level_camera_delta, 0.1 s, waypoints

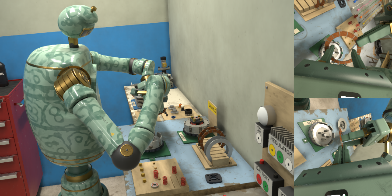R -4 452 1265, -10 65 76, -8 -76 64, 2. L -10 482 1314, 9 76 -64, -63 -46 -63, 54. Base. Camera 1519, -2 31 95, 100 7 0

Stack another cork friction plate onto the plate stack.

R500500500500500501498 L500500500500499500513 B500500500
